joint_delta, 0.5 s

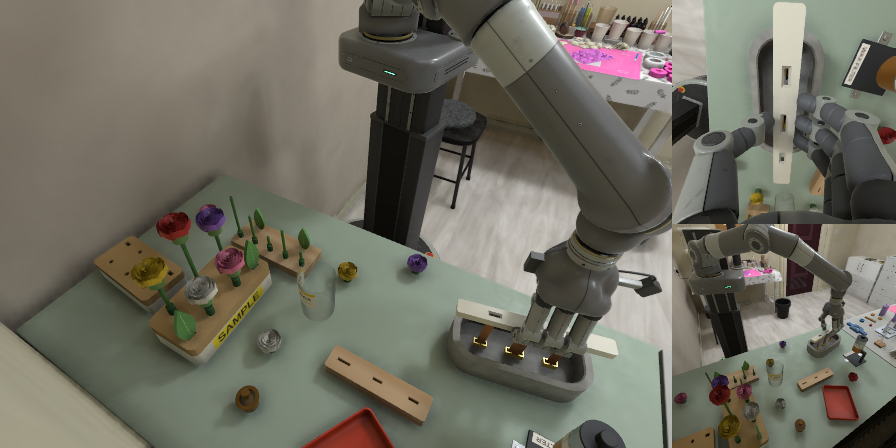R joints -42 71 37 60 -60 71 36, 417 617 132, 0 1 -100, 92 39 0, 25, tips 0 -25 176, 30 24 178, 0 24 178, -30 24 178. Torso joints 937. Camera 885 583 683, -52 -48 -70, -68 74 0

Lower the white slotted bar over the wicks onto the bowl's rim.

R494531491484501477505485t500508498i500496499m500496499r500496499
